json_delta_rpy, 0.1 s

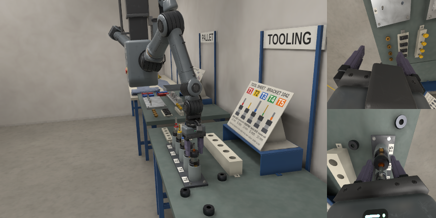R 155 -618 965, 0 0 -100, -99 -17 0, 51. L 100 581 1108, 0 0 -100, 91 -41 0, 94. Base. Camera -149 -1667 1446, 16 96 -25, 98 -18 -5

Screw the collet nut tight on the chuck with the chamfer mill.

{"right": {"position": {"x": 0.1, "y": 0.5, "z": 0.1}, "rotation": {"roll": -0.1, "pitch": 0.1, "yaw": 11.6}}}
